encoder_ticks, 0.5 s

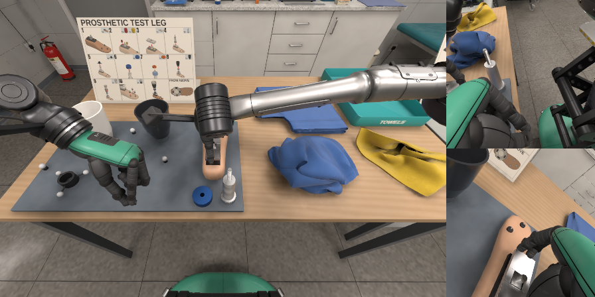R joints 104 23 -102 115 -127 82 -82, 459 30 903, 0 1 -100, 100 0 0, 79, tips 15 1 125, 24 95 126, 6 95 125, -10 43 56, -22 42 51. L joints 55 80 -50 127 125 -76 -31, 290 176 942, -47 -8 -88, -18 98 0, 0, tips 14 -39 125, 17 -50 125, 6 -44 73, -10 -40 65, -22 -39 59. Torso joints 221. Base. Head 0 42. Camera 148 0 1266, 63 0 -77, 0 -100 0
3234,2311,892,3357,608,2980,1113,79,15,1,125,24,95,126,6,95,125,-10,43,56,-22,42,51,2677,2959,1477,3491,3474,1187,1694,0,14,-39,125,17,-50,125,6,-44,73,-10,-40,65,-22,-39,59,221,0,0,2048,2048,2525

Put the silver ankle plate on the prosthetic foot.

3234,2311,891,3356,608,2979,1113,89,15,-6,125,24,100,126,6,100,125,-11,42,56,-22,42,51,2677,2959,1477,3491,3474,1187,1694,0,15,-42,124,17,-52,125,6,-44,74,-10,-41,66,-21,-40,59,221,0,0,2048,2048,2525
